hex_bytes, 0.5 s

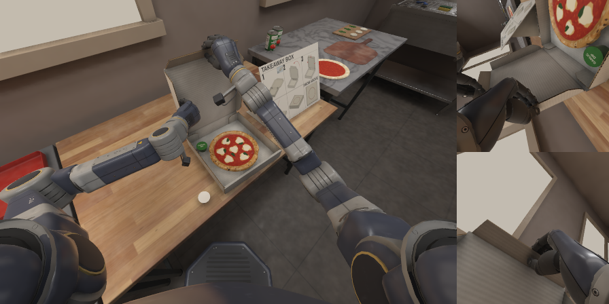R -71 238 569, -58 30 76, -18 -95 24, 0, tips 15 43 123, 20 57 125, 4 56 126, -12 60 121, -27 67 109. L -174 406 470, -56 37 74, -80 -2 -60, 0, tips 16 -39 125, 21 -52 125, 4 -51 125, -12 -51 121, -27 -50 109. Base. Head 0 54. Camera 601, 0 81 59, 100 0 0

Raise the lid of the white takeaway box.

8037558092138087EFFFF8097F08088008008008008008008008008008008008007FF805802800800800FFF800800800800800800800800800800800800800800800800800800800800
